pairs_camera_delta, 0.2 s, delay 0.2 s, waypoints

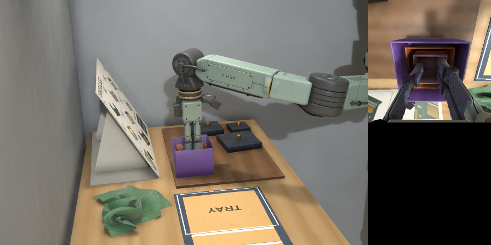R 21 71 1401, 4 94 34, 13 34 -93, 29. Base. Camera 620, -4 -94 -34

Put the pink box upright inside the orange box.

position x=+1 y=+19 z=+8 rotation rx=+0.1 ry=+0.0 rz=+0.1 grip=+2 | base forward=+0 left=+0 turn_left=+0.0
